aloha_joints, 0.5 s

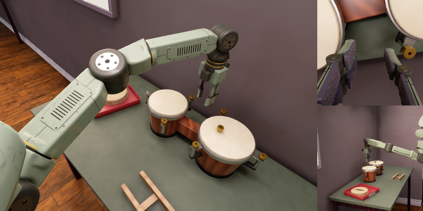R joints 19 109 98 47 71 97 -19, 719 -452 226, 1 0 -100, 72 69 0, 40. Torso joints 621. Base. Camera 122 -303 697, 74 4 -68, 12 -99 7
[0.325, 1.905, 1.707, 0.816, 1.240, 1.698, -0.337, 0.34, 0.621, 0.000, 0.000, 0.000]

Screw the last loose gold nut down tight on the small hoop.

[0.387, 1.931, 1.657, 1.003, 1.222, 1.695, -0.290, 0.34, 0.621, 0.000, 0.000, 0.000]
